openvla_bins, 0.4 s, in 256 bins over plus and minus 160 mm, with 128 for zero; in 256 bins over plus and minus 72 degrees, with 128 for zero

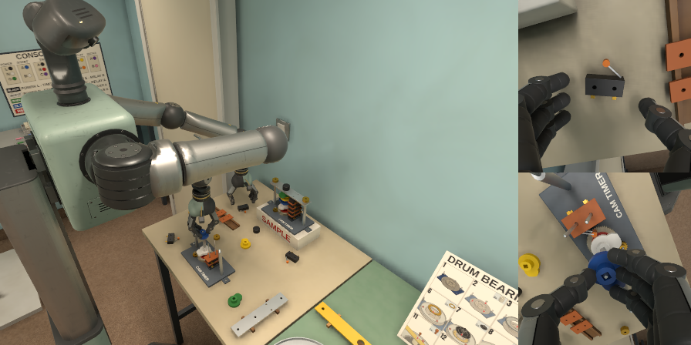R -202 209 1172, -5 86 52, -98 7 -21, 18, tips 0 -17 145, 23 12 145, 0 18 147, -23 11 145. L -76 124 1482, 0 85 53, -94 19 -30, 73, tips 0 46 145, 23 -44 146, 0 -45 147, -23 -45 146. Base. Camera 939, 0 -85 -53

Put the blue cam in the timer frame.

129 131 130 128 128 128 7 128 129 127 128 127 128 128 128 128 128 128 128 128 128 128 128 128 128 150 128 128 128 128 128 128 128 128 128 128 128 128 128 128 128
